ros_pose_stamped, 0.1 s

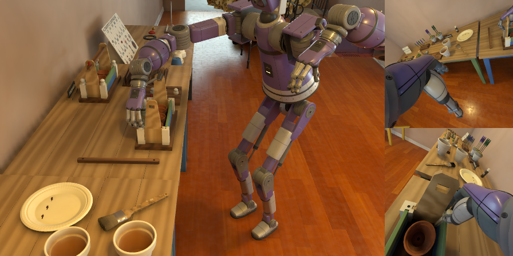R 685 -40 914, -7 8 -99, 76 65 -1, 12, tips 15 37 125, 22 62 124, 4 66 123, -13 74 122. L 343 442 1192, 0 0 -100, -100 0 0, 96, tips 15 12 123, 21 -106 124, 4 -106 125, -13 -107 122. Base. Camera 1213 1107 1663, -48 -70 -53, -83 55 1
right_pose: {position: {x: 0.6848, y: -0.0399, z: 0.9142}, orientation: {x: -0.420, y: -0.906, z: -0.020, w: 0.051}}
right_gripper: {position: 0.0122}
right_thumb: {thumb_x: 0.0151, thumb_y: 0.0367, thumb_z: 0.1251}
right_index: {index_x: 0.0224, index_y: 0.0620, index_z: 0.1244}
right_middle: {middle_x: 0.0043, middle_y: 0.0658, middle_z: 0.1232}
right_ring: {ring_x: -0.0125, ring_y: 0.0736, ring_z: 0.1219}
left_pose: {position: {x: 0.3427, y: 0.4416, z: 1.1918}, orientation: {x: 0.707, y: -0.707, z: -0.001, w: 0.001}}
left_gripper: {position: 0.0960}
left_thumb: {thumb_x: 0.0151, thumb_y: 0.0120, thumb_z: 0.1231}
left_index: {index_x: 0.0211, index_y: -0.1057, index_z: 0.1242}
left_middle: {middle_x: 0.0040, middle_y: -0.1062, middle_z: 0.1253}
left_ring: {ring_x: -0.0125, ring_y: -0.1069, ring_z: 0.1215}
base: {forward: 0.0000, left: 0.0000, turn_left: 0.000}

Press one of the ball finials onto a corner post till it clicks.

right_pose: {position: {x: 0.6838, y: -0.0399, z: 0.9132}, orientation: {x: -0.420, y: -0.906, z: -0.018, w: 0.053}}
right_gripper: {position: 0.0000}
right_thumb: {thumb_x: 0.0138, thumb_y: 0.0539, thumb_z: 0.1190}
right_index: {index_x: 0.0215, index_y: 0.0573, index_z: 0.1229}
right_middle: {middle_x: 0.0048, middle_y: 0.0593, middle_z: 0.1214}
right_ring: {ring_x: -0.0125, ring_y: 0.0731, ring_z: 0.1218}
left_pose: {position: {x: 0.3424, y: 0.4417, z: 1.1920}, orientation: {x: 0.707, y: -0.707, z: 0.000, w: 0.001}}
